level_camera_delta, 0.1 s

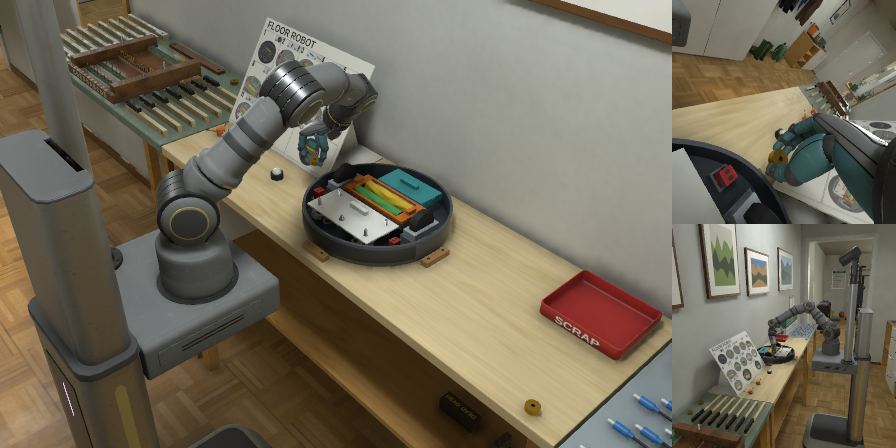R -45 814 1367, 0 100 0, -83 0 56, 17, tips 13 24 104, 20 52 105, 6 55 105. Base. Camera 922, 0 59 81, 100 -1 0

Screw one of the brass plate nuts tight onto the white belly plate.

R518500479500454500485t501510497i499496499m500495498 B500500500
